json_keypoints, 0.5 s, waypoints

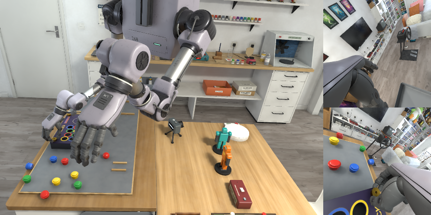R 368 -363 951, -1 1 -100, 99 -14 -1, 19, tips 15 30 124, 22 63 125, 5 64 125, -12 43 56, -28 40 51. L 589 256 1362, 0 0 -100, -100 0 0, 96, tips 15 12 123, 26 -105 124, 5 -106 125, -16 -106 122, -40 -102 103. Base. Camera 883 625 1723, -73 -48 -48, -58 81 7
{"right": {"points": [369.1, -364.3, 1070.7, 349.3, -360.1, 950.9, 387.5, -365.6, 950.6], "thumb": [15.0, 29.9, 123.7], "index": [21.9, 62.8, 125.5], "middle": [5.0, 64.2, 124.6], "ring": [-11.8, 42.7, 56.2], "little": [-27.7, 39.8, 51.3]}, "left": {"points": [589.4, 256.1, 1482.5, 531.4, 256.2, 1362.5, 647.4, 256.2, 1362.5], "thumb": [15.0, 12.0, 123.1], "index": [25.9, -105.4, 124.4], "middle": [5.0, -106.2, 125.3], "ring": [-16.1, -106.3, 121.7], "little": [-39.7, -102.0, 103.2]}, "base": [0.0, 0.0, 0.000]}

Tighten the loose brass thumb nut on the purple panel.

{"right": {"points": [368.9, -364.1, 1070.9, 364.7, -352.4, 950.9, 373.3, -374.4, 950.8], "thumb": [15.6, 36.6, 122.0], "index": [21.9, 58.0, 124.2], "middle": [5.0, 61.4, 123.6], "ring": [-11.6, 42.4, 56.8], "little": [-27.4, 39.9, 51.2]}, "left": {"points": [589.4, 255.6, 1482.3, 531.4, 255.6, 1362.3, 647.4, 255.6, 1362.3]}, "base": [0.1, 0.3, 0.000]}
